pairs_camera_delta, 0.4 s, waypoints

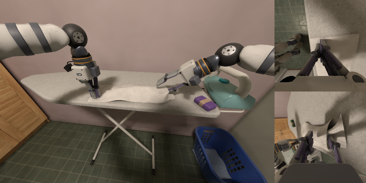R 125 -24 426, -69 39 61, 62 75 23, 45. L -197 16 422, 0 82 57, 14 -57 81, 0. Camera 1154, 0 -82 -57

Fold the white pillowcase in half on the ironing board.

R: position x=+0 y=+0 z=+0 rotation rx=-0.3 ry=-0.1 rz=+0.0 grip=-45 | L: position x=+0 y=+2 z=+1 rotation rx=-0.2 ry=-0.1 rz=+0.2 grip=+1
